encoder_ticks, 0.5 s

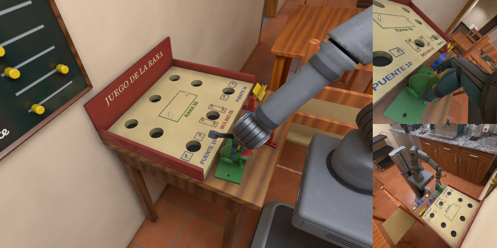R joints -21 12 9 131 -49 57 152, 376 50 78, 17 2 -99, 11 -99 0, 67, tips 13 1 105, 18 79 106, 3 82 105. Torso joints 477. Base. Camera 258 495 623, 38 -60 -70, -88 -47 -8
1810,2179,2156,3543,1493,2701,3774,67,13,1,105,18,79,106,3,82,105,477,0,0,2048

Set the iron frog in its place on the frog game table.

1797,2272,2140,3544,1428,2645,3868,70,13,-2,104,18,81,105,4,81,105,477,0,0,2048
